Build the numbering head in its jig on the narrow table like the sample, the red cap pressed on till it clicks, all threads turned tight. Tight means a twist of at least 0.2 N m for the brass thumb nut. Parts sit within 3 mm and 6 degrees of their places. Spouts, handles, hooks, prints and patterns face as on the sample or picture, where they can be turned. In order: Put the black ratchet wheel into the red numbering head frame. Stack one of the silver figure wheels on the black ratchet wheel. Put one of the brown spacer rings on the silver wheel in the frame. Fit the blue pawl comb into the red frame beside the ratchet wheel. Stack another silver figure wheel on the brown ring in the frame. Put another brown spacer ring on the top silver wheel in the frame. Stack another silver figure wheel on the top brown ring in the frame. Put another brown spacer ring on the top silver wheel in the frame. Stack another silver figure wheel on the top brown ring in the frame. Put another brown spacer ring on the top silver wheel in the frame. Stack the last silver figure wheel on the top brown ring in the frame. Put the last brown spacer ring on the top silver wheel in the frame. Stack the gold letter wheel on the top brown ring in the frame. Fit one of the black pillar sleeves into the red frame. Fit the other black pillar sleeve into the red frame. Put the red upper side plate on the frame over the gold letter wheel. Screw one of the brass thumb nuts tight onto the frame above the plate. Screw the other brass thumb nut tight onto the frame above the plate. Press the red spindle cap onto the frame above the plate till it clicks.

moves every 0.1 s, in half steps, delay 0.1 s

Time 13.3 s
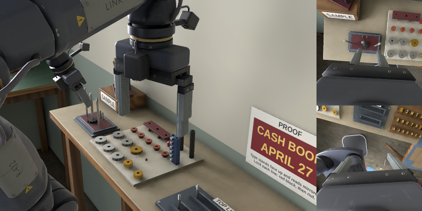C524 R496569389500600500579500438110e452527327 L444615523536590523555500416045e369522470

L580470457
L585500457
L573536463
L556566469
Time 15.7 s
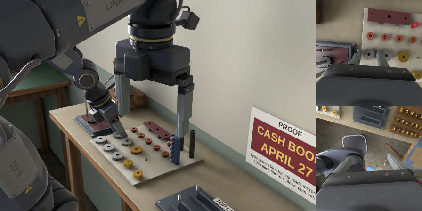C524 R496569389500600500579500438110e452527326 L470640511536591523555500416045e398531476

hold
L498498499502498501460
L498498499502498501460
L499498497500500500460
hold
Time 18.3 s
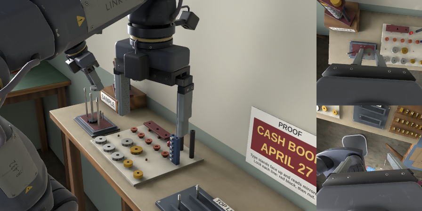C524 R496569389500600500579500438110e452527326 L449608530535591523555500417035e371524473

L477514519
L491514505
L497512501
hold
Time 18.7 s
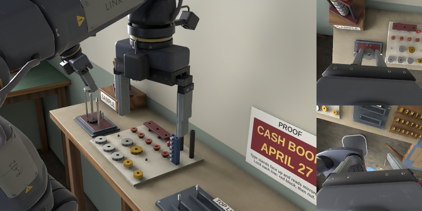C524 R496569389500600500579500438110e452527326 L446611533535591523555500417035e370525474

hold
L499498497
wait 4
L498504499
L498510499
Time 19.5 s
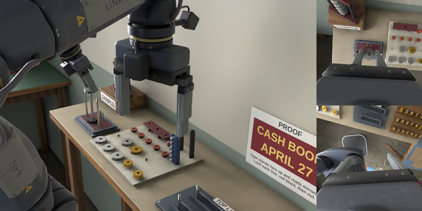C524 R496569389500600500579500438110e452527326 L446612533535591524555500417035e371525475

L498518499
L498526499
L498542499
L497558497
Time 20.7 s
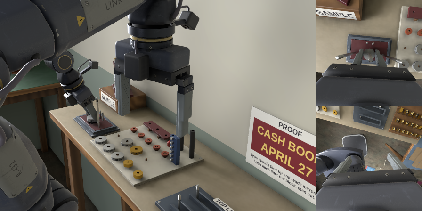C524 R496569389500600500579500438110e452527326 L446636533535591524555500417035e379531484

L498498499
hold
L498498499500500500510
L498498499500500500506
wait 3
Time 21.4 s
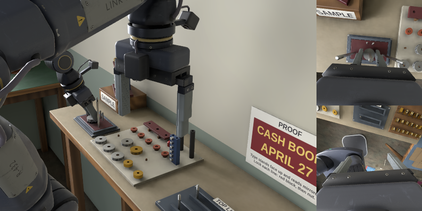C524 R496569389500600500579500438110e452527326 L446636533535591524555500417045e379531484

hold
L499496497
L499486497
L498472499500498500500
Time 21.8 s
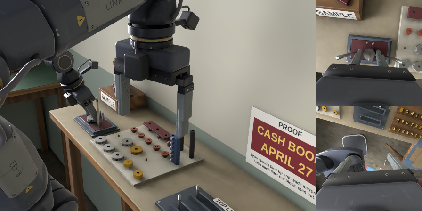C524 R496569389500600500579500438110e452527326 L446635533535591524555500417041e378531483

L498448499501492498500
L498424499500488500500
L501408498500486500500
L508406497500484500500
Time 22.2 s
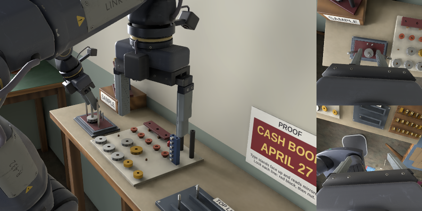C524 R496569389500600500579500438110e452527326 L446621533533591526561500421041e375526476

L529424486500484500500
L554454474500484500500e526494485
L571500469500482500500
L576538466500482500500
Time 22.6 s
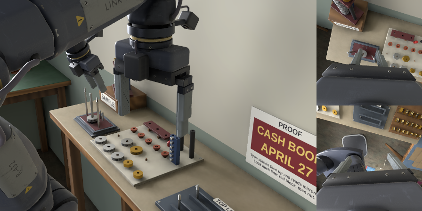C524 R496569389500600500579500438110e452527326 L456611529530591530571500430041e380524472

L576560468500484500500
L569566470501486498500
L564568470501486498500
L562566471501486498500
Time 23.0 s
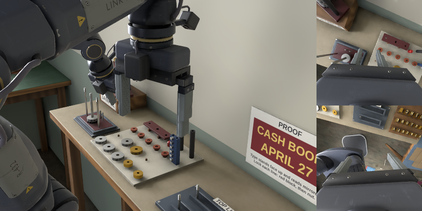C524 R496569389500600500579500438110e452527326 L472625523526591533579500438041e399529472

L551556476500488500500
L535542482500490500500
L517526490
L503516497
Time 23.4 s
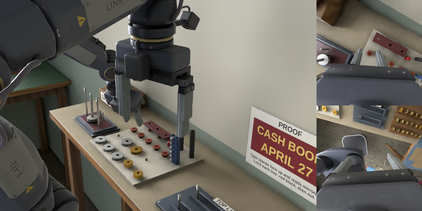C524 R496570389500600500579500438110e452527326 L481635519524591535583500444041e411534469

hold
L497502501
hold
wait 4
L498504499500500500490
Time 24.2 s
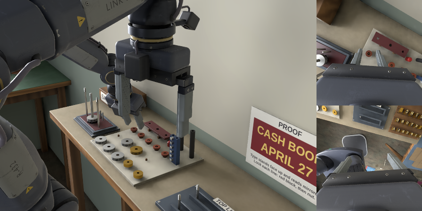C524 R496569389500600500579500438110e452527326 L481636519524591535583500444041e412535470

L498508499
L498510499
L498508499
hold
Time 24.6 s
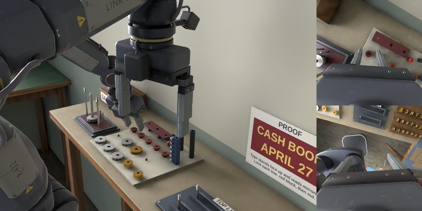C524 R496570389500600500579500438110e452527326 L481638519524591535583500444031e413536470

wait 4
L497498501500500500469
hold
hold
hold
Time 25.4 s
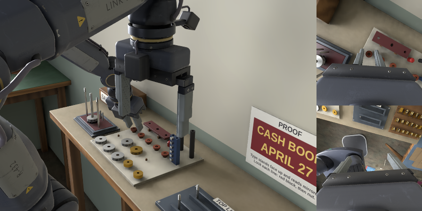C524 R496569389500600500579500438110e452527326 L481638519524591535583500444031e413536470

hold
hold
hold
hold
hold
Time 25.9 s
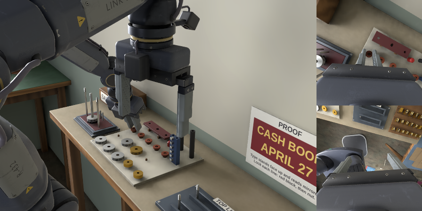C524 R496570389500600500579500438110e452527326 L481638519524591535583500444020e413536470

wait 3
L494488500
L488474504500504500500
L469454511501512498500
L449442520500518500500
L436432525500522500500
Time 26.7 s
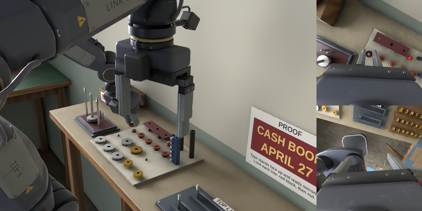C524 R497570389500600500579500438110e452527326 L476632521526590534579500439020e403531472

L430430528500524500500
L422430531500526500500
L418438531499526502500
L420450532500524500500
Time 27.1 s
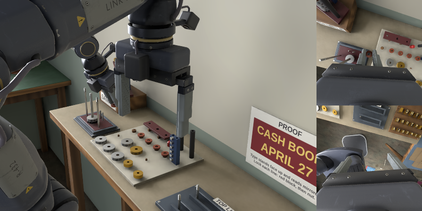C524 R496569389500600500579500438110e452527326 L461617527531590529567500426020e381526475

L425460530500522500500
L446476521500516500500
L465490512500510500500
L482502506
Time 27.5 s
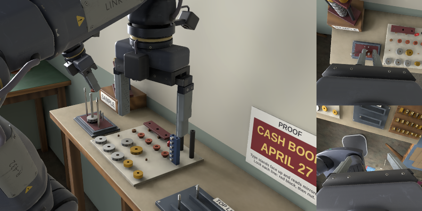C524 R496569389500600500579500438110e452527326 L447610533535590524556500417020e370525475

L495510502
hold
hold
hold
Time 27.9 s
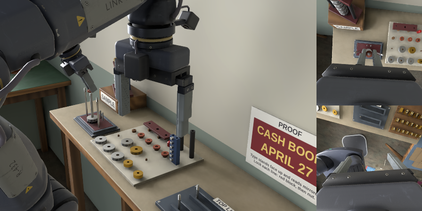C524 R496569389500600500579500438110e452527326 L446612533535590524555500417020e370525475

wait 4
L499506497
L497514497
L496526498
L498538499
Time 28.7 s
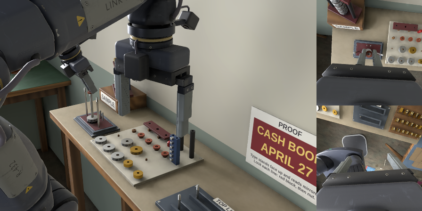C524 R496569389500600500579500438110e452527326 L446614533535590524555500417020e371526476

L498558499
L498572499
L498570499
L498558499
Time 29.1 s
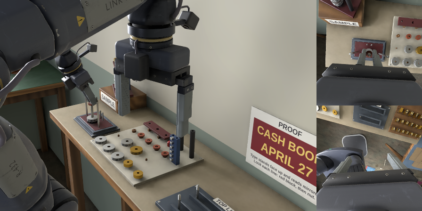C524 R496569389500600500579500438110e452527326 L446627533535591524555500417020e375529481

L499538497
L499520497
hold
hold
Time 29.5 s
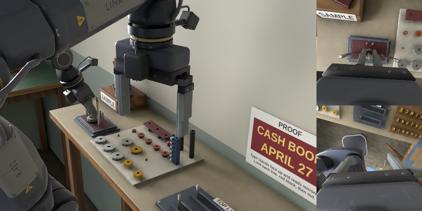C524 R496569389500600500579500438110e452527326 L446634533535590524555500417020e377531483

hold
L498498499500500500522
hold
hold
hold
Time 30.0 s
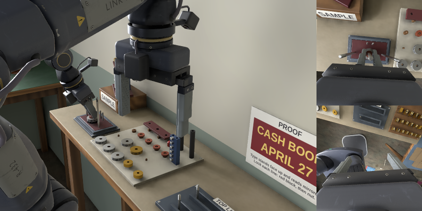C524 R496569389500600500579500438110e452527326 L446634533535591524555500417033e377531483

hold
hold
L497498497
L489496491
L477490482
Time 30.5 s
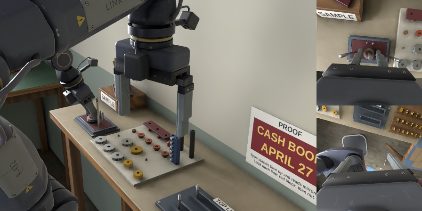C524 R496569389500600500579500438110e452527326 L445634532535591524555500417042e377530483

L467476469499500502500
L467462459498500504500
L497446455496500505500
L530432458494500508500
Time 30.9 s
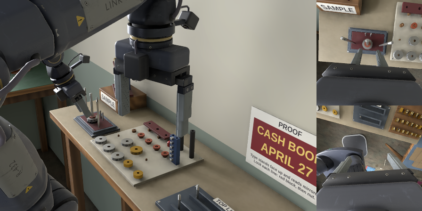C524 R496569389500600500579500438110e452527326 L441627525533592523555500417042e371525475

L552422457494500510500
L558418454493500512500
L564426450491500511500
L570442444491500511500
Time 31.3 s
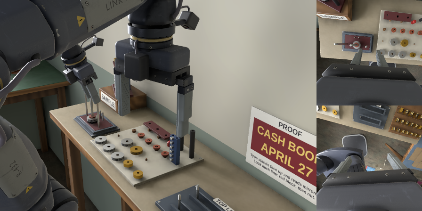C524 R496569389500600500579500438110e452527327 L453610515526595517555500417042e375523470

L579466439491500511500
L582488436493500512500
L586504433494500510500
L588514432494500510500
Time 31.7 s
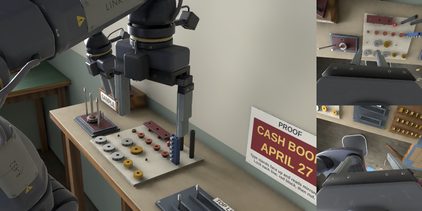C524 R496569389500600500579500438110e452527326 L471606502517598512556501417042e390525470

L588522432492500510500
L586526433492500510500
L582526436494500510500
L583526435494500510500
